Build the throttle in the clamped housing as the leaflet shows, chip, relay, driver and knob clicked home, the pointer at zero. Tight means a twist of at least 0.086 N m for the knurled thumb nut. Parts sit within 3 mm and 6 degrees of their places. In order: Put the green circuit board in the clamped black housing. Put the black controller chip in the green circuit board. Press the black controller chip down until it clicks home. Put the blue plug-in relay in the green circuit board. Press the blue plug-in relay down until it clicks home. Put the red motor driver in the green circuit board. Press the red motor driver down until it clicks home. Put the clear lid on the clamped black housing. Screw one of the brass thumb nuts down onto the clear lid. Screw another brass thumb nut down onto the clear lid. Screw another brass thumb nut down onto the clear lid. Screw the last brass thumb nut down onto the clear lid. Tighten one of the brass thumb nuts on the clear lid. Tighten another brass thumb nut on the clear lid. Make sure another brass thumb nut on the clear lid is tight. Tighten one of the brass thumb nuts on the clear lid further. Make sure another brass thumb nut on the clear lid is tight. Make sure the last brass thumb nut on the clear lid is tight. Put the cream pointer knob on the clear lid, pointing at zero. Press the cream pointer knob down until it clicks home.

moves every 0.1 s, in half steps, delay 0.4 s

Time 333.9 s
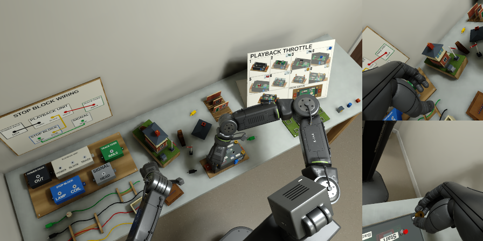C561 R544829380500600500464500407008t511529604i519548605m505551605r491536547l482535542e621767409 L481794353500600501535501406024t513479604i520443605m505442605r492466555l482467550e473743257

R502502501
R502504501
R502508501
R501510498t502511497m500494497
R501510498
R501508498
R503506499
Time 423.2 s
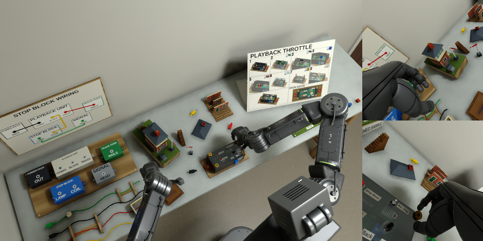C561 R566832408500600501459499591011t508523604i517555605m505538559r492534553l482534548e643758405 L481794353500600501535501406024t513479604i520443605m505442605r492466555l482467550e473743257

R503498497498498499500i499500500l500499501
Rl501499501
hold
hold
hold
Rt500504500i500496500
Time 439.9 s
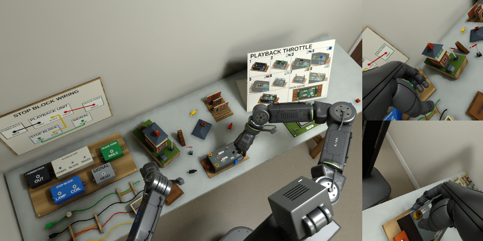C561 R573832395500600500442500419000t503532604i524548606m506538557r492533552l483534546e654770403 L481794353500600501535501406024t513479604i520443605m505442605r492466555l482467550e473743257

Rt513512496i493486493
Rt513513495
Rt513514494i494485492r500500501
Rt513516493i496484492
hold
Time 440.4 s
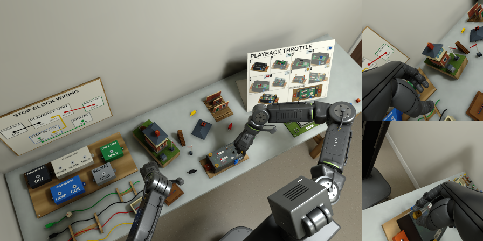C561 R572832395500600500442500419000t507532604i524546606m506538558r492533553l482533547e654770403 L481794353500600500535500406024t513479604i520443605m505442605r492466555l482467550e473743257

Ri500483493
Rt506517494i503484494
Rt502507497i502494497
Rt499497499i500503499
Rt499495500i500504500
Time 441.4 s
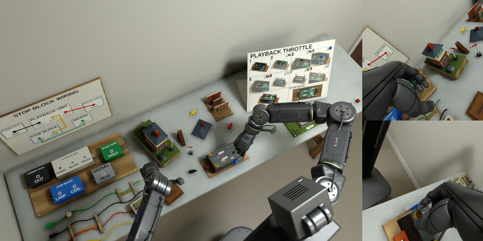C561 R573832395500600500442500419005t510528604i517553605m506538558r492533553l482533547e654770403 L481794353500600500535500406024t513479604i520443605m505442605r492466555l482467550e473743257

Rt501499501i497500500m500499503r500500501l500500501
Rm500499503l500500502
Rt501502501i498497500m500499503r499501502l500500503
Rt501505500i500494500l500500502
Rt501506500i501493500
Rt500506499i500498499
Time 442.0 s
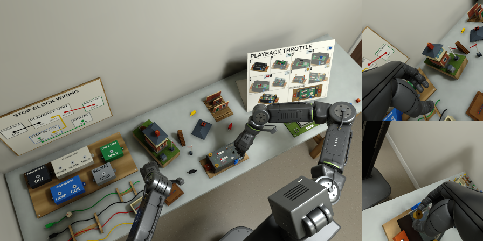C561 R573832395500600500442500419009t511524604i515555606m506538560r492533554l482533548e654770403 L481794353500600501535500406024t513479604i520443605m505442605r492466555l482467550e473743257

Rt501504499i501493498
Rt501510496i502486495m500500498r500500498l500500498
Rt502516494i503480493m500500497
Rt502517494i504479492r500500497l501500498
Rt503517494m500500497l501501498
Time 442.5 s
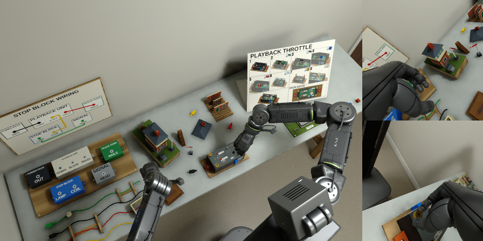C561 R572832395500600500442500419005t512527605i513553606m506537563r491534556l482533550e654770403 L481794353500600501535501406024t513479604i520443605m505442605r492466555l482467550e473743257

Rr500500498
Rm500500497r500500498l500500498
Rr500500498l500500498
hold
Rm500500498r500500498l500500498
hold
Rt504517493m500500498r500501498l500501498
hold
Rm500501498r500501499
hold
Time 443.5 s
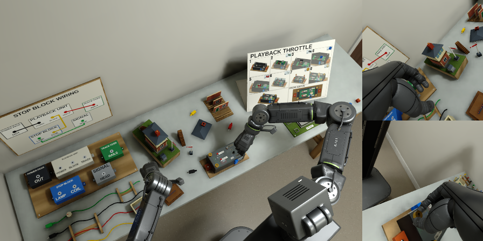C561 R572832395500600500442500419003t512529604i514551606m506537555r492534549l482534544e654770403 L481794353500600501535501406024t513479604i520443605m505442605r492466555l482467550e473743257

hold
Rt504517494r500501499
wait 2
Rt503515494i502485494m500500501r500500501
Rt500500499i500500499l500500501
Rt499495500i500505500m500500502r500499502l500499502
Rt496496500i502503500m500500502r500499502
Rt492500500i507500500m500500502r500499502l501500502
Rt490504500i509496500m500500502r500500502
Rt492506500i508494500
Rt499508500i502492499l500500501
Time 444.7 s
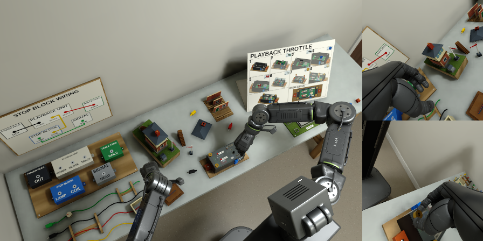C561 R572832395500600500442500419006t512527604i515553606m506538554r492535549l482534544e654770403 L481794353500600500535500406024t513479604i520443605m505442605r492466555l482467550e473743257

Rt508512499i496488497m500500501r500500501
Rt514515497i492484494
Rt515509498i493488495
Rm500500501
Rt515509497i495488495
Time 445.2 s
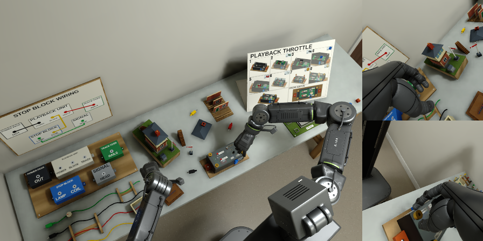C561 R573832395500600500442500419000t501531604i525549606m506538557r492535551l482534546e654770403 L481794353500600501535500406024t513479604i520443605m505442605r492466555l482467550e473743257

Rt515511496
Rt515513495r500500501l500500501
Ri497487494
Rt509516493i497486493
Ri498486493
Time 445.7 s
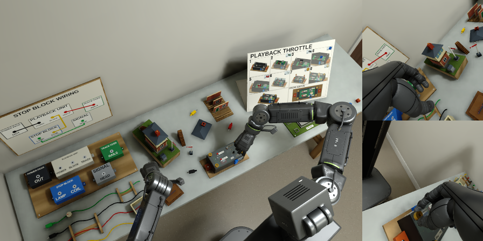C561 R573832395500600500442500419000t504532604i520547606m506538558r492535552l482534547e654770403 L481794353500600501535501406024t513479604i520443605m505442605r492466555l482467550e473743257

hold
Rt495507497i499487494
Rt491499500i497495497
Rt487488503i497506501
Rt486484504i498510502
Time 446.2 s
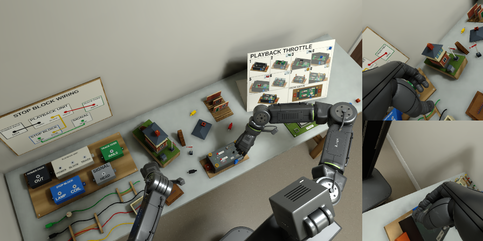C561 R573832394500600500442500419000t521540601i518545604m506538558r492535553l482534547e654770403 L481794352500600501535501406024t513479604i520443605m505442605r492466555l482467550e473743257

Rt488484504
Rt490488503i499505501
Rt492490502i498502500
hold
Rt501501500i499500500
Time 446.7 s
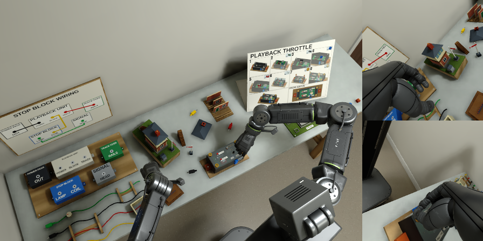C561 R573832394500600500442500419000t520537601i517550605m506538558r492535553l482534548e654770403 L481794352500600501535501406024t513479604i520443605m505442605r492466555l482467550e473743257

Rt501500500i497500499m500499503r500500501l500500501
Rt501499500m500499504r500499503l501499503
Rt501499500
Rt500496500i499503500
hold
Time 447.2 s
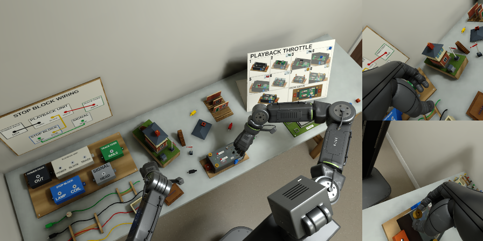C561 R572832395500600500442500419009t511524604i515555606m506538558r492535553l482534548e654770403 L481794353500600500535500406024t513479604i520443605m505442605r492466555l482467550e473743257

Rt500497500
Ri500501500
hold
hold
hold
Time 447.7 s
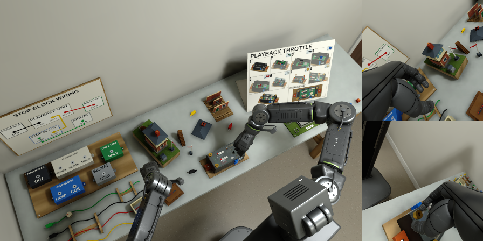C561 R572832395500600500442500419013t512522604i513557605m506537562r492534556l482533550e654770403 L481794353500600500535500406024t513479604i520443605m505442605r492466555l482467550e473743257

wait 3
Rt500504500i500495500
R501498498
Rt500504500i500494500
Rt500504500i500494500
R503498499i500499499
Rt500503500i500500499e493490502
Rt500504500
hold
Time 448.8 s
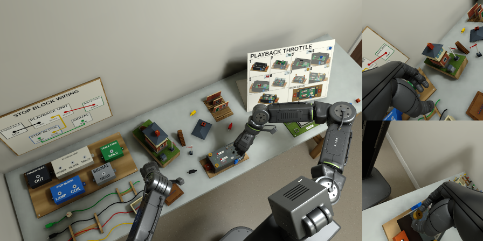C561 R573832395500600500442500419009t512524604i513554606m506537562r492534556l482533550e654770403 L481794353500600501535501406024t513479604i520443605m505442605r492466555l482467550e473743257

R501498498498500499500t501500500
Rt501506498i501492498m500500499r500500499l500500499
Rt502513495i503485495m500500497r500500497l500500498
Rt502517493i503482493
Rt502516494m500500497r500500497l501500498
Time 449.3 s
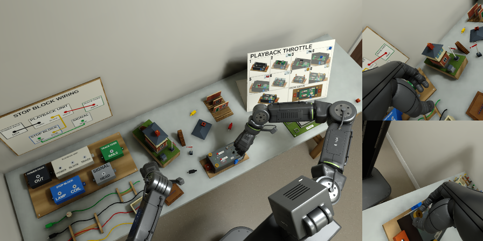C561 R573832395500600500442500419005t512528605i513554605m506537562r492534556l482533550e654768403 L481794353500600501535501406024t513479604i520443605m505442605r492466555l482467550e473742257

Rm500500497l501500498
Rr500500498
Rt503516494m500500497r500500498l500500498
hold
Ri503484494m500500498r500500498l500500498
Rm500500498r500500498
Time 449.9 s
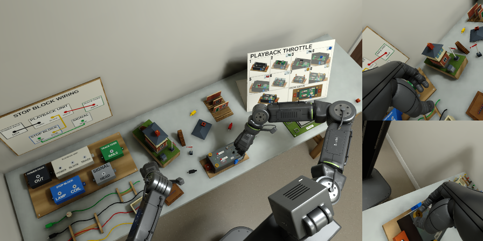C561 R573832395500600499442500419003t512529604i513552605m506537558r492534552l483533547e654768403 L481794353500600501535500406024t513479604i520443605m505442605r492466555l482467550e473742257

hold
Rt503513495i501486495m500501498r500501498l500501499
Rt503508498i501491498l500501499
Rt503506498i501493498
Rr499501500l500501499
Rt502507498
Ri501492498r499501500
Rt502508498r500501499
Ri501491498
Rt502509497i501491497
Ri501490497
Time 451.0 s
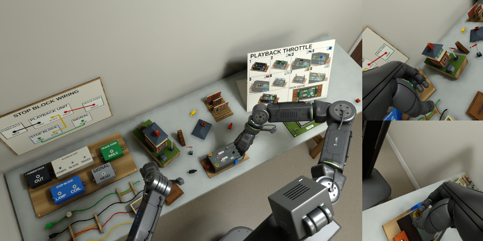C561 R573832395500600499442500419004t513529604i513553605m506538553r491536547l482535543e654768403 L481794353500600501535500406024t513479604i520443605m505442605r492466555l482467550e473742257

Rt502517494i503484494
Rt501502499i501499499m500500501r500500501l500500501
Rt500495500i500505500m500500502r500499502l500499502
Rt497495500i502505500m500500503r500499502
Rt493498500i507501500r500500502
Rt490503500i510497500m500500502l501500501
R501500498t490505500i509495500r500500501l501500501
Rt497507500i503493500r500500501
Rt506512499i497488498m500500501l500500501
Rt513516497i493483495r500500501
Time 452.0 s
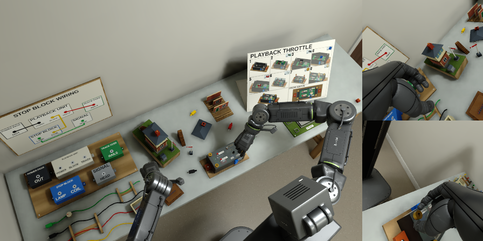C561 R573832395500600499442500419010t509525604i516557605m506538555r492535549l482534545e654768403 L481794353500600501535501406024t513479604i520443605m505442605r492466555l482467550e473742257

Rt515511498i494487495l500500501
Ri495489495
Rt514511497m500500501
Rt514512496
Rt514513495i497487494r500500501
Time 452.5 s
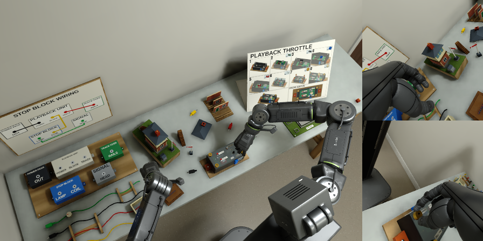C561 R573832395500600499442500419000t504534604i522547605m506538557r492535551l482534546e654768403 L481794353500600500535500406024t513479604i520443605m505442605r492466555l482467550e473742257

Rt514513494
Rt514514494i496486493
Ri496485493
Rt513515494
Rt506497501i497503500
Rt505494501i497506500
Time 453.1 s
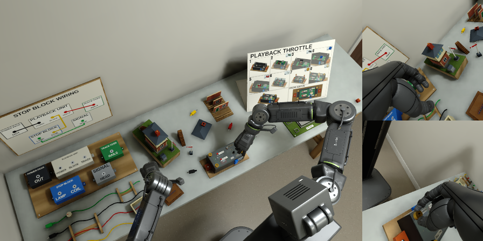C561 R573832395500600499442500419000t505533603i521548605m506538558r492535552l482534547e654768403 L481794353500600500535500406024t513479604i520443605m505442605r492466555l482467550e473742257

Rt505493501i498507500
Rt501496500i501504500
Rt496499500i504501500
Rt493502500i507497500
Rt492505500i507495500
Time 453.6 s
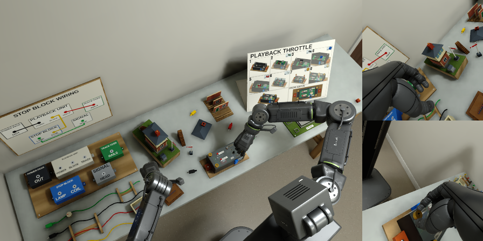C561 R573832395500600499442500419004t507529604i516553606m506538558r492535552l482534547e654768403 L481794353500600501535501406024t513479604i520443605m505442605r492466555l482467550e473742257

Rt495506500i504494500
Rt503510499i498491498
Rt511515497i494486495
Rt514516496i493484494
Rt514509498i495489496
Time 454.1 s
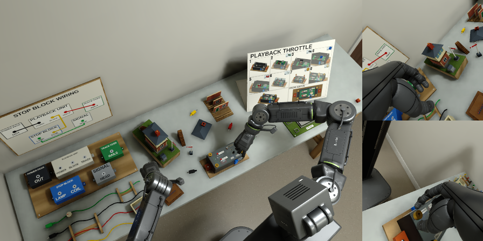C561 R573832395500600499442500419005t501528604i524553606m506538558r492535552l482534547e654768403 L481794353500600501535501406024t513479604i520443605m505442605r492466555l482467550e473742257

hold
Rt515511497i498489496l500500501
Rt514512496
Ri497487495
Rt514513495i497486494
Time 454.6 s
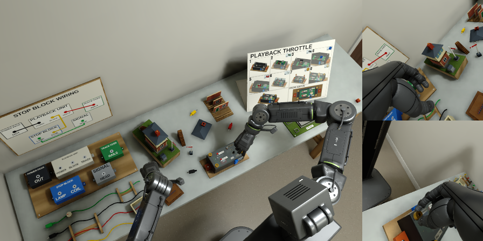C561 R573832395500600499442500419000t504533604i520549605m506538558r492535552l482534547e654768403 L481794353500600501535501406024t513479604i520443605m505442605r492466555l482467550e473742257

hold
Rt514514495
hold
Rt509512495i497487494
Rt505502499i498498498
Rt501493501i499507500
Rt502492501i499507500
Rt504493501i498506501
Rt505496500i496503500
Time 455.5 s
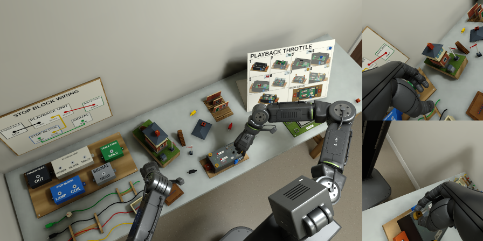C561 R573832395500600499442500419000t504533603i520548605m506538558r492535552l482534548e654768403 L481794353500600501535501406024t513479604i520443605m505442605r492466555l482467550e473742257

Rt506498500i495502500
Rt499500500i501500500
Rt500499500i500499500m500499501r500500501
Rt502498501i497499500m499499504r500500502l500500501
Ri497500500
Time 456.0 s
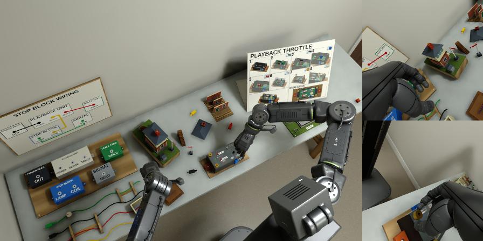C561 R573832395500600499442500419010t509525604i516557605m506538558r492535552l482534548e654768403 L481794353500600500535500406024t513479604i520443605m505442605r492466555l482467550e473742257

Ri497500500
R501500498502500501500t501500500i499500500r500499501l500500501
hold
Rr500499501l501499501
hold
hold
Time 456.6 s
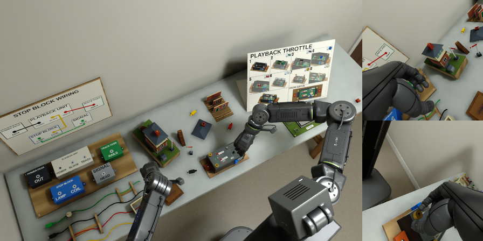C561 R573832395500600499442500419011t512523605i514556605m505537562r492535554l482534549e654768403 L481794353500600501535501406024t513479604i520443605m505442605r492466555l482467550e473742257

Rt500505500i500496500
Rt500506500i500495500
Rt500506500i500494500
Rt500505500
Rt500502499
Rt501509497i502490497m500499499r500500499l500500499
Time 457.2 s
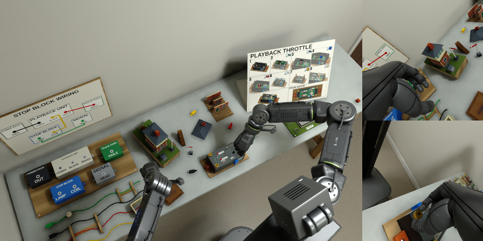C561 R573832395500600500442500419008t512525605i513555606m505537562r492534555l482533550e654768403 L481794353500600501535501406024t513479604i520443605m505442605r492466555l482467550e473742257

Rt502515494i503484494m500500497r500500497l500500498
Rt502518493i503481492
Rm500500497l501500498
Rm500500497r500500498l501500498
Rr500500498
Rm500500497r500500498l500500498
hold
Rt503517493m500500498r500500498l500500498
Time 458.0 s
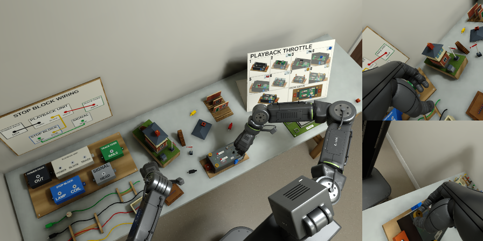C561 R573832395500600500442500419002t512529604i513551605m505537559r492534552l483533547e654768403 L481794353500600501535501406024t513479604i520443605m505442605r492466555l482467550e473742257

Rm500500498r500500498
hold
hold
Rm500501499r499501499l500501499
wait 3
Rt503517494r500501499l500501499
hold
hold
Rt502514495i503486495m500500501r500500501l500500501
Rt500499499i500501499m500500502r500499502l500499502
Rt499495500i500505500r500499502
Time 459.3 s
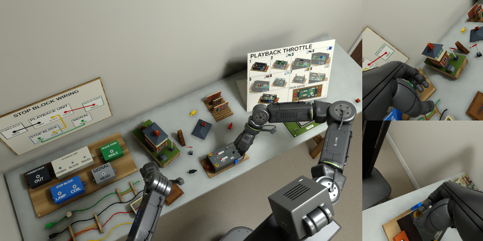C561 R573832395500600500442500419003t512529604i513551605m505538553r491535547l482535543e654768403 L481794353500600501535501406024t513479604i520443605m505442605r492466555l482467550e473742257

Rt496496500i503503500m500500502r500499502l501499502
Rt492500500i507500500r500500502
R501498496t490504500i509496500m500500502
Rt492505500i508495500r500500501l500500501
Rt499508500i502493499r500500501
Rt508513499i496488497m500500501r500500501
Rt513516496i493483494
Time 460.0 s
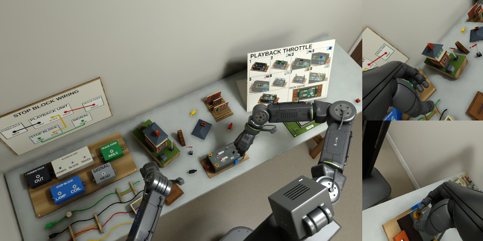C561 R573832395500600500442500419008t508526604i517555605m505538556r492534550l482534545e654768403 L481794353500600500535500406024t513479604i520443605m505442605r492466555l482467550e473742257

Rt516510498i495488496r500500501
Rt515510497m500500501l501500501
Ri497489495
Rt514513496i497487495
Rt514514495i497486494
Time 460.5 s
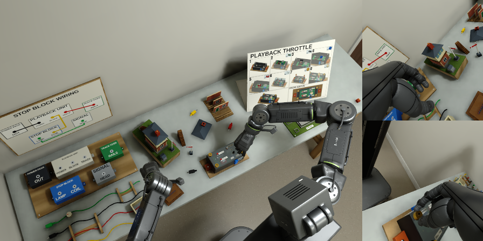C561 R573832395500600500442500419000t503534604i522547605m505538557r492534551l482534546e654768403 L481794353500600501535501406024t513479604i520443605m505442605r492466555l482467550e473742257

Rt514515494
Ri497485493
Rt515516494
Rt514517493
Rt504497501i501501500
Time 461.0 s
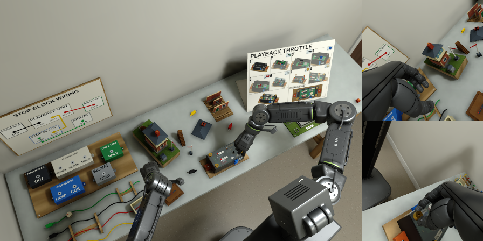C561 R573832395500600500442500419000t504533604i519548606m505538558r492534552l482534547e654768403 L481794353500600501535501406024t513479604i520443605m505442605r492466555l482467550e473742257

Rt503495500i503504500
Rt502493500i503505500
Rt500496500i503503500
Rt496500500i505500500
Rt493503500i507497500
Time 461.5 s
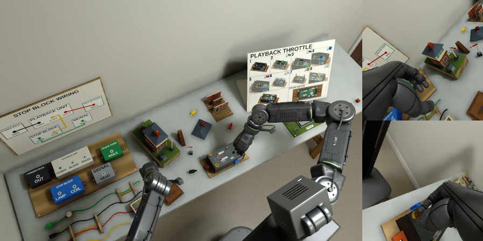C561 R572832395500600500442500419002t507530604i514551606m505538558r492534552l482534547e654768403 L480794353500600500535500406024t513479604i520443605m505442605r492466555l482467550e473742257

Rt493505500i506496500
Rt498506500i503494499
Rt505510499i497490498
Rt512515497i494485495
Rt514516496i494484494
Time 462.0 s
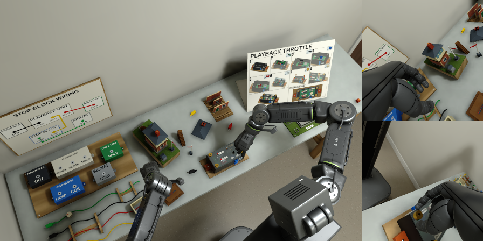C561 R573832395500600500442500419006t503527604i522553606m505538558r492534552l482534547e654768403 L481794353500600500535500406024t513479604i520443605m505442605r492466555l482467550e473742257

Rt515510498i495489496
Ri495489495
hold
Rt514512497i497488495
Rt514512496r500500501
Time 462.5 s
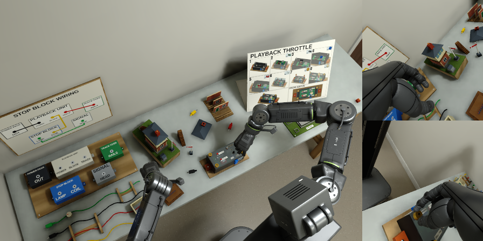C561 R573832395500600500442500419000t504534604i522546605m505538558r492534552l482534547e654768403 L481794353500600501535501406024t513479604i520443605m505442605r492466555l482467550e473742257

hold
Rt514513496
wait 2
Rt508513496
Rt502503499i500498498
Rt498496500i503504500
Rt500495500i502505500
Rt503494500i499505500
Rt506495500i495504500
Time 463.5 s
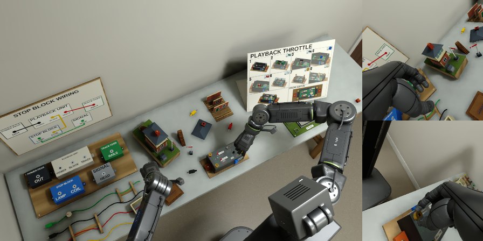C561 R573832395500600500442500419000t504533604i519548606m505538558r492534553l482534547e654768403 L481794353500600501535501406024t513479604i520443605m505442605r492466555l482467550e473742257

Rt507497500i492503500
Rt499500500i501500500
Rt501499500i499500500m500499502r500500501
Rt504498501i498500500m500499503r500500502l500500501
Ri496500500m500499503
